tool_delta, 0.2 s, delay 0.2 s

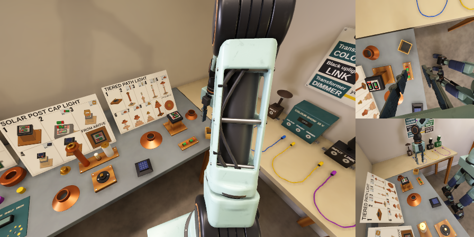R 153 540 527, 0 100 0, 59 0 -81, 48. Base. Camera 744, 0 70 71, 100 0 0

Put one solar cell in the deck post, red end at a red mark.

R471448556501500600486 B500500500
